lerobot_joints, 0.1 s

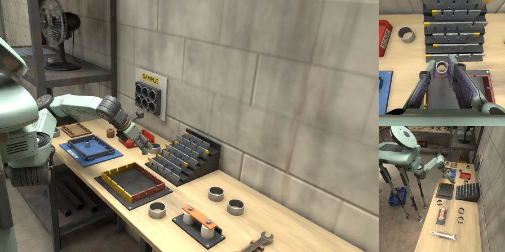R joints -65 101 59 139 97 92 -74, 646 -36 122, 63 -2 -77, -2 -100 0, 24. Torso joints 574. Camera -44 -997 697, 65 67 -37, 74 -67 7
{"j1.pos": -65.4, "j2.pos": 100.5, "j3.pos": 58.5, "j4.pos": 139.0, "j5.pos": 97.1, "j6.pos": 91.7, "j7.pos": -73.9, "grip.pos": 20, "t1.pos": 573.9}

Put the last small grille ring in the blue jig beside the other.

{"j1.pos": -75.0, "j2.pos": 95.9, "j3.pos": 55.2, "j4.pos": 141.6, "j5.pos": 95.2, "j6.pos": 92.1, "j7.pos": -66.8, "grip.pos": 0, "t1.pos": 573.8}
